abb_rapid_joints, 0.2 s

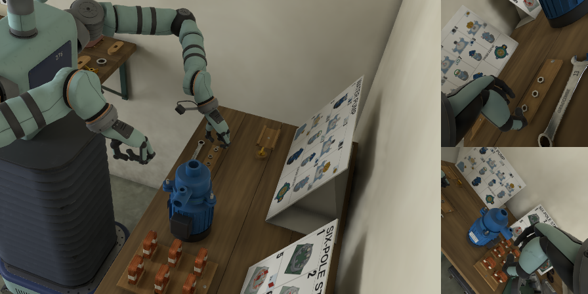R joints 97 88 -63 121 111 -90 79, 478 -238 265, 0 -1 -100, 99 14 0, 11, tips 14 23 91, 14 56 91, 6 36 62. L joints 75 58 -72 106 69 -69 76, 553 139 35, 0 1 -100, -95 30 0, 13, tips 14 -21 90, 15 -58 92, 5 -36 63. Torso joints 229. Base. Camera 831 -840 938, -20 72 -67, 94 33 8
T_ROB_R: MoveAbsJ [97.0,87.7,-62.6,121.3,111.3,-89.5,78.7], vmax, fine, tool0;
T_ROB_R: g_MoveTo 10.7;
T_ROB_R: Set_thumb [13.9,22.7,90.6];
T_ROB_R: Set_index [14.4,55.8,91.5];
T_ROB_R: Set_middle [5.6,36.1,62.4];
T_ROB_L: MoveAbsJ [75.0,57.8,-72.3,106.0,69.1,-68.9,76.4], vmax, fine, tool0;
T_ROB_L: g_MoveTo 13.1;
T_ROB_L: Set_thumb [14.0,-21.2,90.1];
T_ROB_L: Set_index [14.5,-57.5,91.7];
T_ROB_L: Set_middle [5.2,-36.4,62.9];
Set_torso [229.2];
Set_base [0.0,0.0,0.0];

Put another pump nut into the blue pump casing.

T_ROB_R: g_MoveTo 11.1;
T_ROB_R: Set_thumb [13.3,22.5,90.6];
T_ROB_R: Set_index [14.4,56.5,91.7];
T_ROB_R: Set_middle [5.6,36.1,62.6];
T_ROB_L: MoveAbsJ [74.4,58.4,-72.0,104.8,70.8,-63.8,66.9], vmax, fine, tool0;
T_ROB_L: g_MoveTo 13.5;
T_ROB_L: Set_thumb [14.1,-21.0,90.1];
T_ROB_L: Set_index [14.5,-57.7,91.8];
T_ROB_L: Set_middle [4.8,-36.2,62.6];
Set_base [-0.1,0.0,0.0];
